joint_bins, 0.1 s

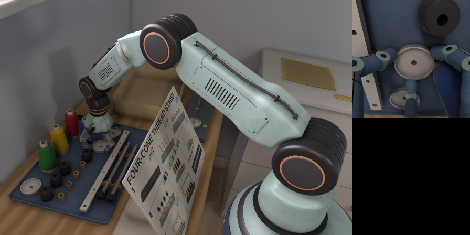R joints 20 59 73 3 43 4, 558 -212 19, -1 1 -100, 90 -45 -1, 53, tips 0 -30 146, 33 19 146, -30 18 146. Torso joints 305. Base. Camera 185 462 751, 13 -78 -61, -96 -24 10

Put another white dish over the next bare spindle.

128 124 130 128 130 128 68 128 128 128 128 128 128 128 128 128 128 128 128 128
